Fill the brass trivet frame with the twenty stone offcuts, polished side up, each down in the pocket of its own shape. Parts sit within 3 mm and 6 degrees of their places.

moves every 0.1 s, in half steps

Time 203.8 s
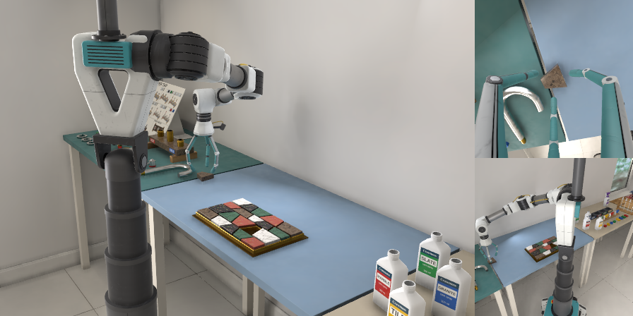C518 R464675752500600500483500402075t500456699i538522699m462522699e506573678

hold
R498506499500502500500t500503500i498499500m502499500
R497514497t500505500i496498500m504498500
R495526497t500505500i496498500m504498500
R495528497499502498500t500505500i496498500m504497500
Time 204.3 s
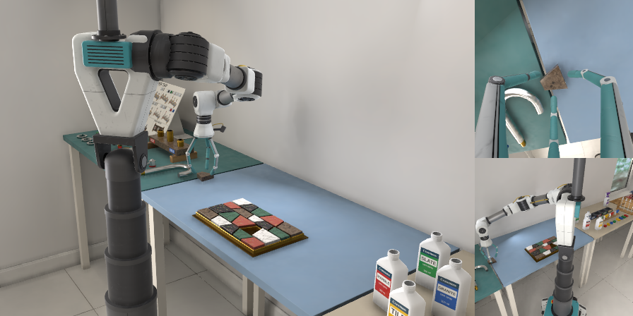C518 R464677752499600500482500402067t500461699i535520699m466520700e505575678

R495526497t500505500i496498500m504497500
R496518499t500505500i496498500m504497500
Rt500505500i496498500m505498500
Rt500505500i496498500m505498500
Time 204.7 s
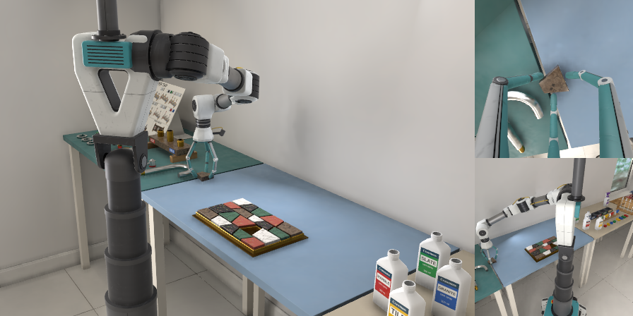C518 R463682752500600499481499402053t500468699i530517699m471516700e502577678

Rt500505500i496497500m505498500
Rt500505500i496497500m504497500
Rt500505500i496497500m504497500
Rt500499500i495498500m500499500
R499498498t500504498i494497498m506496498
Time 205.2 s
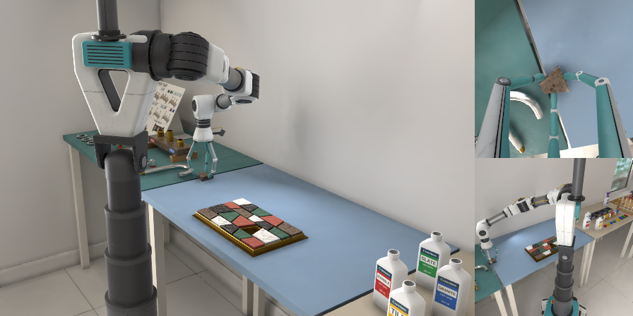C518 R463682752500600499481499402045t500471700i526515700m475514700e503577678

Rt500510497i489493496m513493496
Rt500515496i485491495m519490494
Rm518490495
Ri484492496m517489495
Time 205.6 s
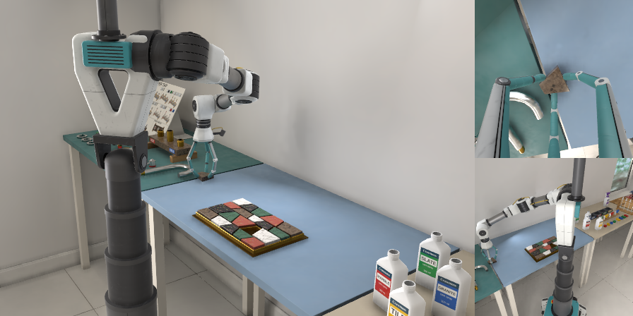C518 R464682752500600499481499402042t500474699i525514699m477515699e503577678

R498494499m516489495
R498480499
R497462497
R501444489502504499500
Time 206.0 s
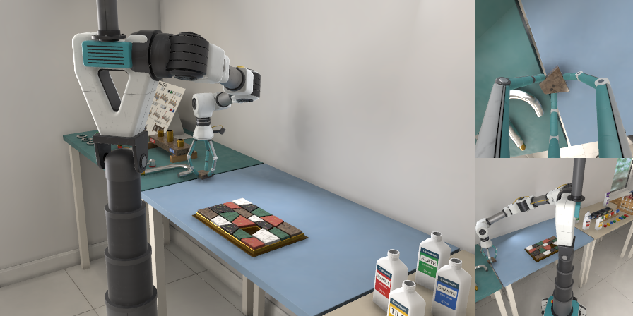C518 R463679752500600499481500402042t500474699i525514699m476514699e503576678

R505436476502510499500
R518444441500522500500
R531458407500534500500
R545474374498546501500e611478430
